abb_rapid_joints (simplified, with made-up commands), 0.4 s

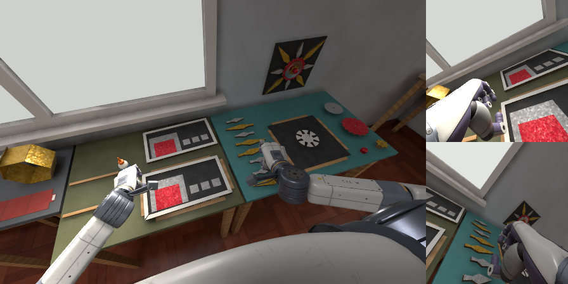R joints -7 68 -39 137 -23 -70 92, 418 -309 172, 41 -11 -91, 88 -23 42, 15, tips 17 26 106, 17 68 108, 7 43 74, -10 41 66, -21 39 59. L joints 6 34 -40 119 -9 -64 68, 488 141 114, 27 -17 -95, -96 -16 -24, 15, tips 17 -26 107, 17 -68 108, 6 -43 74, -10 -40 66, -22 -39 59. Torso joints 800. Base. Camera 122 -23 726, 59 -19 -78, -30 -95 0
T_ROB_R: MoveAbsJ [-7.0,68.1,-38.8,136.6,-23.2,-69.9,92.0], v10, fine, tool0;
T_ROB_R: g_MoveTo 15.0;
T_ROB_R: Set_thumb [16.8,25.6,106.4];
T_ROB_R: Set_index [17.3,67.8,107.5];
T_ROB_R: Set_middle [6.6,43.3,74.1];
T_ROB_R: Set_ring [-9.5,40.5,65.9];
T_ROB_R: Set_little [-21.0,39.3,59.1];
T_ROB_L: MoveAbsJ [6.4,34.1,-40.3,119.4,-8.9,-63.9,67.5], v10, fine, tool0;
T_ROB_L: g_MoveTo 14.7;
T_ROB_L: Set_thumb [16.9,-25.8,106.6];
T_ROB_L: Set_index [17.2,-67.8,108.2];
T_ROB_L: Set_middle [6.0,-43.2,73.9];
T_ROB_L: Set_ring [-10.0,-40.5,66.1];
T_ROB_L: Set_little [-21.6,-39.2,59.3];
Set_torso [800.3];
Set_base [0.0,0.0,0.0];

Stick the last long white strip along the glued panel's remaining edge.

T_ROB_R: MoveAbsJ [-7.0,68.0,-38.8,136.4,-23.3,-69.9,91.9], v10, fine, tool0;
T_ROB_R: Set_thumb [16.8,25.7,106.4];
T_ROB_R: Set_index [17.0,68.6,107.6];
T_ROB_R: Set_middle [6.6,43.4,73.8];
T_ROB_R: Set_ring [-9.6,40.4,65.5];
T_ROB_R: Set_little [-20.7,39.3,59.2];
T_ROB_L: MoveAbsJ [-5.9,46.8,-34.7,133.4,-21.1,-70.5,73.6], v300, fine, tool0;
T_ROB_L: g_MoveTo 14.8;
T_ROB_L: Set_thumb [16.8,-25.7,106.6];
T_ROB_L: Set_index [17.1,-67.7,108.2];
T_ROB_L: Set_middle [5.8,-43.3,73.3];
T_ROB_L: Set_ring [-10.0,-40.5,66.3];
T_ROB_L: Set_little [-21.6,-39.3,59.2];
Set_base [0.0,0.2,0.0];
